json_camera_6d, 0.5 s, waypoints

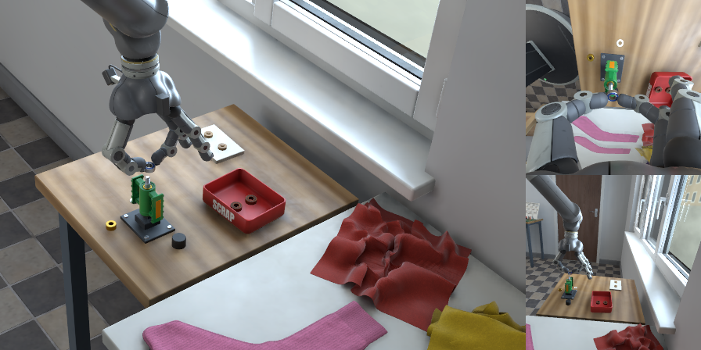R -194 -17 1448, 1 85 53, 75 -35 56, 14, tips 0 -21 158, 30 100 174, 0 17 160, -30 100 175. Base. Camera 1007, 8 -79 -60
{"arm": {"position": [-0.194, -0.017, 1.448], "rotation": [-0.661, -0.390, 0.641, 0.750, -0.353, 0.559], "gripper": 0.014, "thumb": [0.000, -0.021, 0.158], "index": [0.030, 0.100, 0.174], "middle": [0.000, 0.017, 0.160], "ring": [-0.030, 0.100, 0.175]}, "base": [0.000, 0.000, 0.000]}

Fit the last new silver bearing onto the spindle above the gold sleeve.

{"arm": {"position": [-0.196, -0.012, 1.446], "rotation": [-0.636, -0.395, 0.662, 0.771, -0.331, 0.544], "gripper": 0.000, "thumb": [0.000, -0.016, 0.155], "index": [0.030, 0.100, 0.175], "middle": [0.000, 0.009, 0.156], "ring": [-0.030, 0.100, 0.175]}, "base": [0.000, 0.000, 0.000]}
